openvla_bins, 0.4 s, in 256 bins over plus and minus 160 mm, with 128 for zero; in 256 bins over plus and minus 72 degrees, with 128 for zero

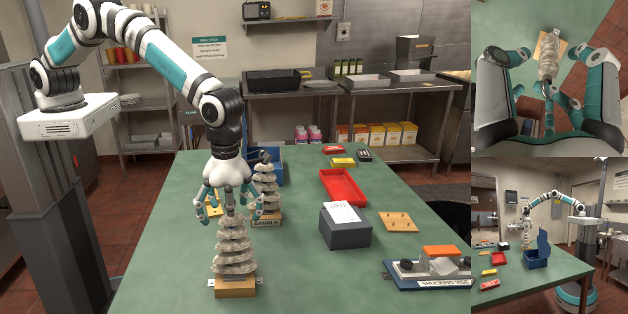R -13 130 736, 6 91 41, -53 37 -76, 75, tips 0 -59 147, 56 -18 147, -9 -16 122, -35 48 147, -56 -18 147. Base. Camera 633, -5 -91 -41

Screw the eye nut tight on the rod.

128 128 128 128 132 130 114 128 128 128 128 128 128 128 137 131 128 128 128 128 128 128 128 128 128
